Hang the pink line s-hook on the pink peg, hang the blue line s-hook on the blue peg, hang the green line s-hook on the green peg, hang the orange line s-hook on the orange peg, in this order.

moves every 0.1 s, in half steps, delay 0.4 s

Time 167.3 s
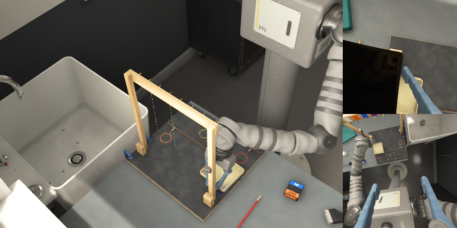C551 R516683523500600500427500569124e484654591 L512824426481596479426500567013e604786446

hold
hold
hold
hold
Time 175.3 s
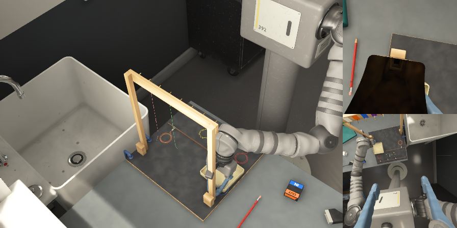C551 R516683523500600500427500569124e484654591 L513831425481596479426500567013e606788447

hold
L500502500500500500487
hold
hold
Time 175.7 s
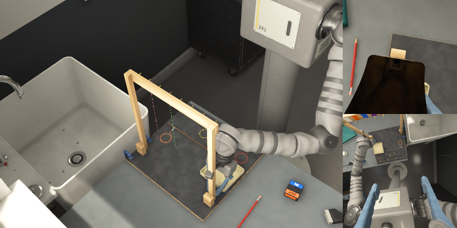C551 R516683523500600500427500569124e484654591 L513831425481596479426500567012e606788447

hold
hold
hold
hold
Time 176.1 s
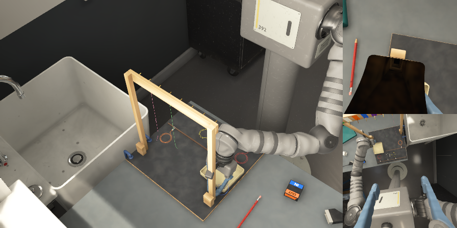C551 R516683523500600500427500569124e484654591 L513831425481596480426500567010e606788447

hold
hold
hold
hold
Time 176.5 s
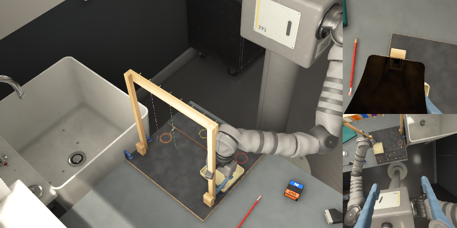C551 R516683523500600500427500569124e484654591 L513831425481596480426500567000e606788447

hold
hold
hold
hold
